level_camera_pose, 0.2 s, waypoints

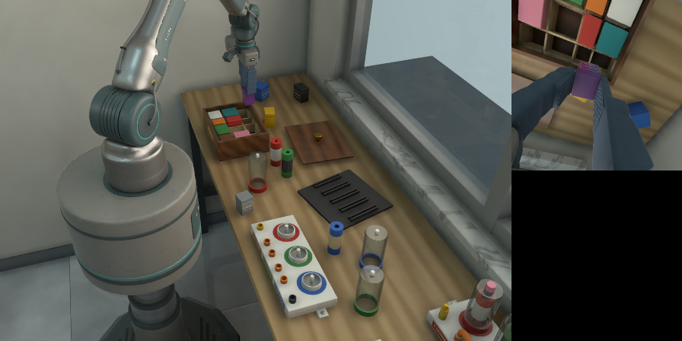R -44 839 1527, 0 100 0, -37 0 93, 30. Base. Camera 1000, -1 62 79, 100 1 0
R489710632500600500463500593030 B500500500

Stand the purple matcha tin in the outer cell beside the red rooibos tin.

R488715626500600500470500595001
